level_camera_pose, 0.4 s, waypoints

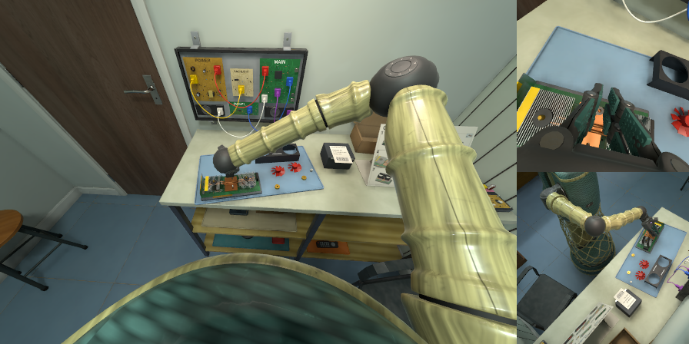R -128 588 559, -8 80 60, 99 -1 14, 13. Camera 681, 0 74 67, 100 0 0
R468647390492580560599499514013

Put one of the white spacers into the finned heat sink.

R467649390491579560599500514011
